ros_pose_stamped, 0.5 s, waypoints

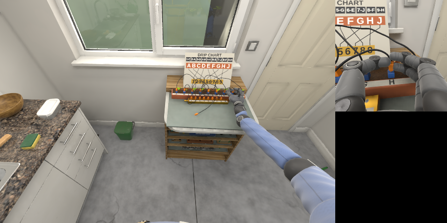R 1110 -539 954, 99 -13 -4, -13 -99 -9, 0, tips 0 -12 157, 15 5 157, -15 14 160. Base. Camera 137 -6 1711, 68 2 -73, 2 -100 0
pose: {position: {x: 1.1105, y: -0.5385, z: 0.9536}, orientation: {x: 0.716, y: -0.078, z: 0.694, w: 0.013}}
gripper: {position: 0.0000}
thumb: {thumb_x: 0.0000, thumb_y: -0.0121, thumb_z: 0.1568}
index: {index_x: 0.0152, index_y: 0.0053, index_z: 0.1573}
middle: {middle_x: -0.0152, middle_y: 0.0143, middle_z: 0.1601}
base: {forward: 0.0000, left: 0.0000, turn_left: 0.000}

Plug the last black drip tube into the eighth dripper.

pose: {position: {x: 1.1146, y: -0.5389, z: 0.9463}, orientation: {x: 0.749, y: -0.077, z: 0.658, w: 0.018}}
thumb: {thumb_x: 0.0000, thumb_y: 0.0040, thumb_z: 0.1468}
index: {index_x: 0.0152, index_y: -0.0057, index_z: 0.1513}
middle: {middle_x: -0.0152, middle_y: -0.0036, middle_z: 0.1510}
